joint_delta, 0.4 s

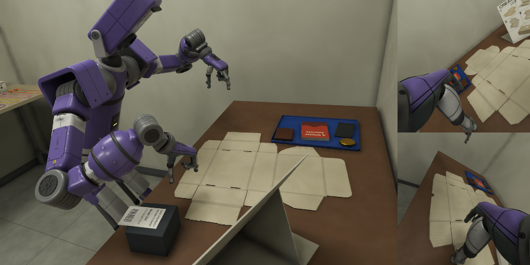R joints 43 52 -9 127 72 -84 -15, 413 -203 99, -2 -3 -100, 57 82 -3, 54, tips 15 0 125, 15 93 125, 6 44 74, -10 40 66. L joints 73 72 -19 136 74 -91 39, 421 254 245, -1 1 -100, -98 20 1, 54, tips 15 0 125, 15 -93 125, 7 -44 75, -10 -40 66. Torso joints 398. Base. Camera 750 -905 611, -33 84 -43, 94 31 -11

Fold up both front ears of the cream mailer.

R459493491482474537464474t501517482i501481482m500500501r500500501 L277523505486469724279474t501483482i501519482m500500500r500499500 B500500500
